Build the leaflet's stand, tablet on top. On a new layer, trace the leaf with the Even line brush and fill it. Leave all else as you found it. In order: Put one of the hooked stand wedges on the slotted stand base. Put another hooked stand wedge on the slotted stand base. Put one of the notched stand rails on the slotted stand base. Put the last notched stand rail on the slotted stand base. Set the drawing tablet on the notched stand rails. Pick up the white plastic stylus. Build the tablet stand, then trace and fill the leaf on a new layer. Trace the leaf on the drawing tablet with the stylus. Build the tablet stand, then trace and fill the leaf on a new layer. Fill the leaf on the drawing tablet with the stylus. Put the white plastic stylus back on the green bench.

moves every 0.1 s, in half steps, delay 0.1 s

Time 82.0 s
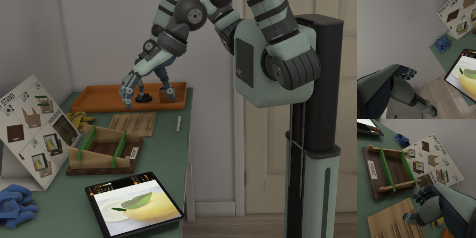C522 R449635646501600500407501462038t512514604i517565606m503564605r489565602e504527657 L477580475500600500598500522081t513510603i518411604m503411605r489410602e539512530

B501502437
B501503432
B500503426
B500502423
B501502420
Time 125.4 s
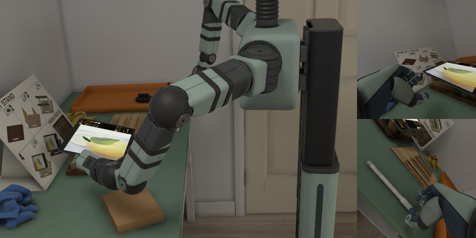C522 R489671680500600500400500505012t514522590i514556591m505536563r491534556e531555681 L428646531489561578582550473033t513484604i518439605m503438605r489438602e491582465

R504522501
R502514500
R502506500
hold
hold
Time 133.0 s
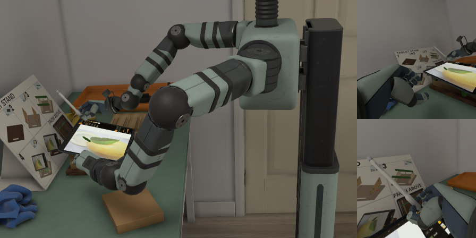C522 R398644622421546461449485585003t515527590i515548591m505538553r491536547e496580646 L428646530489561578582550473033t513484604i518439605m503438605r489438602e491582465

R499508504
R500508500
R500506500
R500504502
R502500502
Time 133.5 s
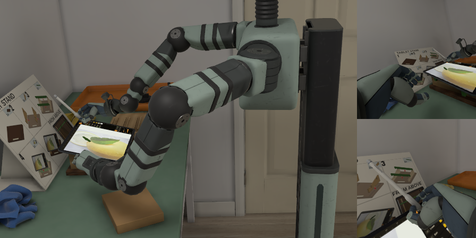C522 R397646622421546461449485585003t515527590i515548591m505538553r491536547e496582645 L428646530489561578582550473033t513484604i518439605m503438605r489438602e491582465

R506494501
R507488503
R507484503
R506484501
R500486498
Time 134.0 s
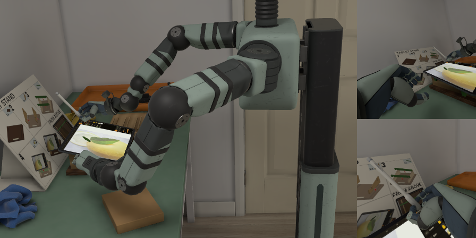C522 R398644622421546461449485585003t515527590i515548591m505538553r491536547e496581646 L428646530489561578582550473033t513484604i518439605m503438605r489438602e491582465

R493488497
R489492496
R491494496
R495496497
hold
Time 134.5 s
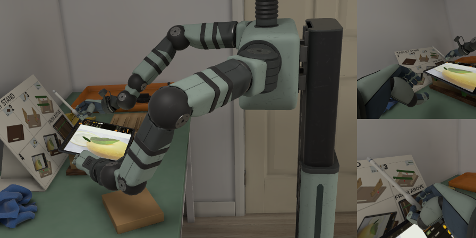C522 R396642621421546461449485585003t515527590i515548591m505538553r491536547e495580645 L428646530489561578582550473033t513484604i518439605m503438605r489438602e491582465

hold
hold
hold
R502504502
R500508502
R500510502
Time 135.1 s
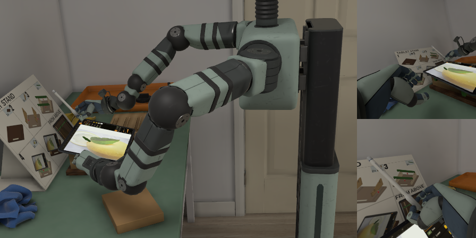C522 R396643621421546460449485585003t515527590i515548591m505538553r491536547e495581644 L428646530489561578582550473033t513484604i518439605m503438605r489438602e491582465

R500508502
R500508500
R498506500
R500504502
R502500502
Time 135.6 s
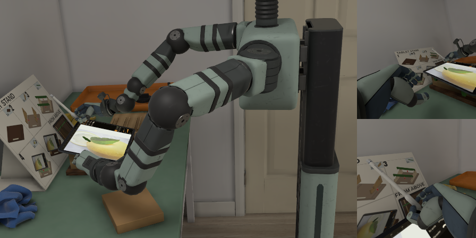C522 R395645621421546461449485585003t515527590i515548591m505538553r491536547e495583643 L428646530489561578582550473033t513484604i518439605m503438605r489438602e491582465

R506494501
R507488503
R507484503
R509484502
R517492505
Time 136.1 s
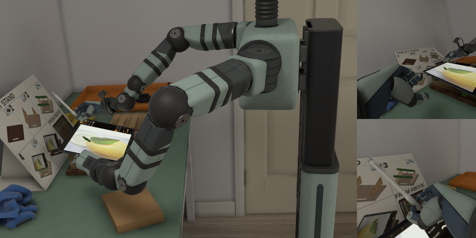C522 R395643621421546461449485585003t515527590i515548591m505538553r491536547e495582643 L428646530489561578582550473033t513484604i518439605m503438605r489438602e491582465

R524498507
R528502507
R526502507
R519502504
hold
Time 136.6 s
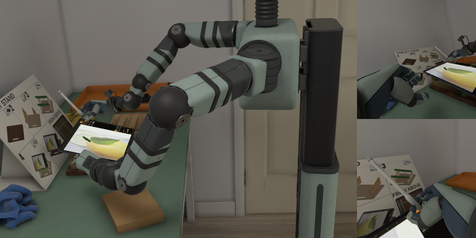C522 R401643622421546461449485585003t515527590i515548591m505538553r491536547e496579647 L428646530489561578582550473033t513484604i518439605m503438605r489438602e491582465

hold
R502498502
hold
R500504502
R498508502
R500510502
R500510500
